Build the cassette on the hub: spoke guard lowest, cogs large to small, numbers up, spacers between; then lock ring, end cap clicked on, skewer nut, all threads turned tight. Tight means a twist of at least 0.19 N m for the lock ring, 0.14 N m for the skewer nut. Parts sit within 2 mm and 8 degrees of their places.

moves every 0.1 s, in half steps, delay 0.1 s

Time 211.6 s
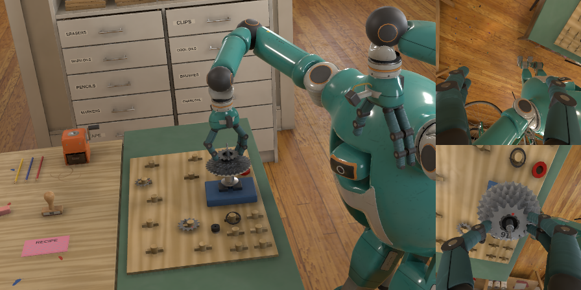C528 R491732677501600502591498542059t500463645i512539647m488538647e512667746 L568654535500600500458500591126t500575645i512426647m488426647e635629528

R500502502
R498502502t500506499i500495499m500495499
R498502500t500502500i500498500m500498500
R500504498t500499500i500501500m500501500
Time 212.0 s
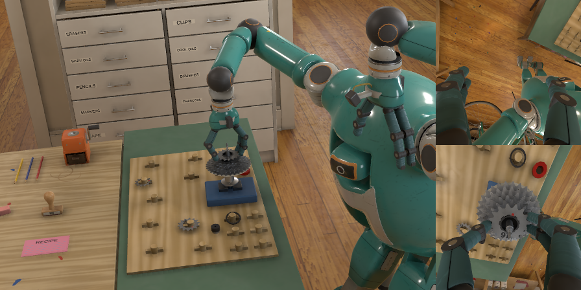C528 R490732677501600502591498542059t500462645i512539647m488539647e513667746 L568654535500600500458500591126t500575645i512426647m488426647e635629528

R500502500t500498500i500502500m500502500
R500498500t500497500i500503500m500503500
Rt500497500i500503500m500503500
Rt500496500
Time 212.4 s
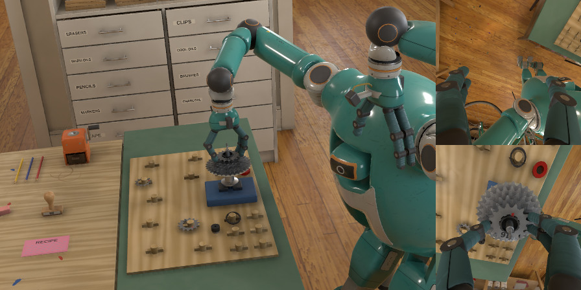C528 R490733677501600502591498542063t500460646i512541647m488540647e513667746 L568654535500600500458500591126t500575645i512426647m488426647e635629528

Ri500501500m500501500
hold
R500496500
R500482500500502500500
R500464498500506500500t500504500i500496500m500496500
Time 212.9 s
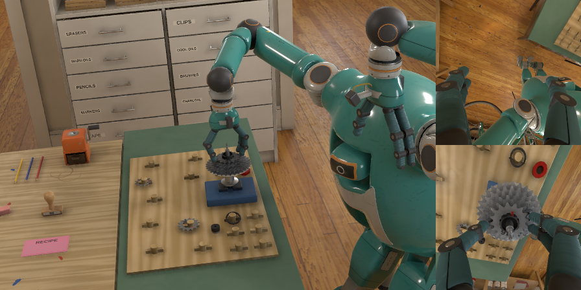C528 R490732677501600502591498542069t500457646i512542647m488542647e513667746 L568654535500600500458500591126t500575645i512426647m488426647e635629528

R500446490500524498500t500506500i500494500m500495500
R501436476500542498500t500504500i500497500m500497500
R502454443500556500500t500503500i500497500m500497500e451510459
R504486415500566500500t500505500i500495500m500495500e429522438
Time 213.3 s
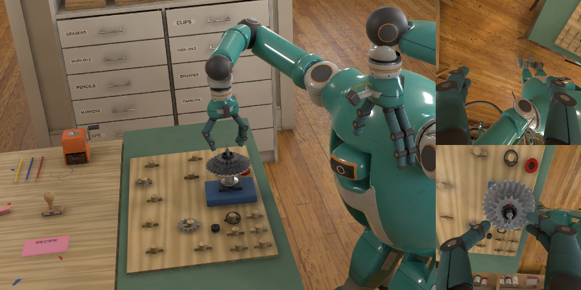C528 R491721674502600502597498525061t500461646i512538647m488539647e511667744 L568654535500600500458500591126t500575645i512426647m488426647e635629528

R504528405500576498500e424532423
R503564407500584498500t500501500i500499500m500499500e433540422
R504590421500586500500t500504499i500496499m500496499
R505604438498588502500t500502500i500498500m500497500
